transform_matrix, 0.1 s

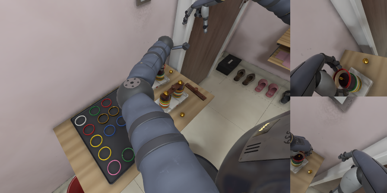R 540 -360 323, 0 0 -100, 100 0 0, 96, tips 15 -12 123, 24 105 124, 6 106 125, -10 40 66, -22 39 60. L 605 -215 130, 0 0 -100, -82 57 0, 53, tips 15 -11 124, 24 -78 126, 6 -79 125, -10 -41 60, -22 -41 54. Base. Camera 209 222 645, 45 -35 -82, -65 -76 -3
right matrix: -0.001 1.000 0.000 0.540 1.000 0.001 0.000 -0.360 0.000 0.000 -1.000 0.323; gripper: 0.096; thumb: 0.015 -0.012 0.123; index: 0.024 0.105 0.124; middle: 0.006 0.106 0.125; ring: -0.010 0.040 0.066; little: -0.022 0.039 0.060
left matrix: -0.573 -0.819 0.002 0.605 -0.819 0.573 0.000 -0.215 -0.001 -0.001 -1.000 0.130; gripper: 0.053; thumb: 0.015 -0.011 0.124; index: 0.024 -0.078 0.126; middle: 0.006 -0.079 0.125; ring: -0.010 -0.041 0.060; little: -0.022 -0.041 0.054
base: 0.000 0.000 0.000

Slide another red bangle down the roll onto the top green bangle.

right matrix: -0.001 1.000 0.002 0.540 1.000 0.001 0.000 -0.360 0.000 0.002 -1.000 0.323; middle: 0.005 0.106 0.125; little: -0.021 0.039 0.060
left matrix: -0.574 -0.819 0.004 0.605 -0.819 0.574 -0.001 -0.215 -0.001 -0.003 -1.000 0.102; gripper: 0.038; thumb: 0.016 -0.018 0.124; index: 0.023 -0.074 0.125; middle: 0.006 -0.078 0.125; ring: -0.010 -0.041 0.059; little: -0.021 -0.041 0.054
